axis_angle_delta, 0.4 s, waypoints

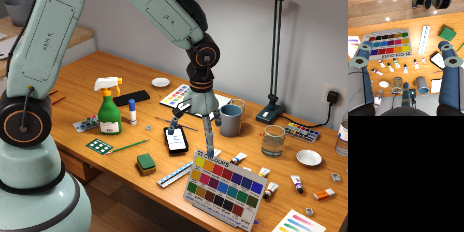R 342 -219 963, 0 0 -100, 50 86 0, 142, tips 0 -82 147, 71 41 147, -71 41 147. Base. Camera -342 -777 1615, 60 57 -56, 68 -73 -1

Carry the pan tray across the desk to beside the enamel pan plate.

position: 0.0 0.0 0.0; thumb: 0.0 0.0 0.0; index: 0.0 0.0 0.0
base: 3.1 -7.0 1.6
